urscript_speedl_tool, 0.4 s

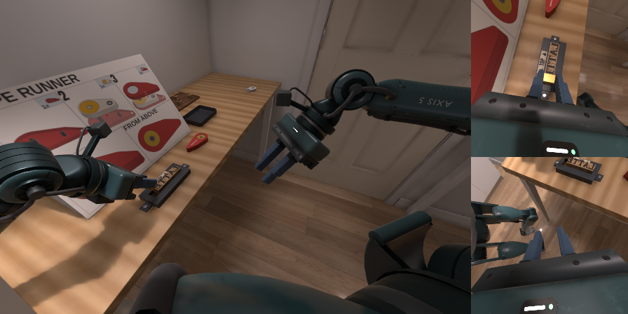R 64 275 261, -62 77 -17, -27 0 96, 30. L -217 326 278, 26 77 58, 91 0 -41, 23. Base. Head -19 42. Camera 394, 0 67 75, 100 0 0

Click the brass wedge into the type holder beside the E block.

speedl(in_tool([0.000, 0.000, 0.000, 0.00, 0.00, 0.00]), a=5) # right
rq_move(185) # right
speedl(in_tool([-0.019, 0.007, 0.018, 0.00, 0.00, 0.00]), a=5) # left
rq_move(226) # left
set_base([0.000, 0.000, 0.000])
set_head([0.00, 0.00])
